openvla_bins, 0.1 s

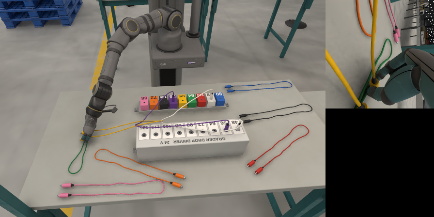R -326 126 900, -47 61 64, -6 70 -71, 2, tips 12 29 104, 15 49 105, 5 37 55. Base. Camera 748, -1 -69 -72

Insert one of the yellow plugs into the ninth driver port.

128 125 125 128 128 128 0 128 128 128 128 128 128 128 129 127 128 128 128
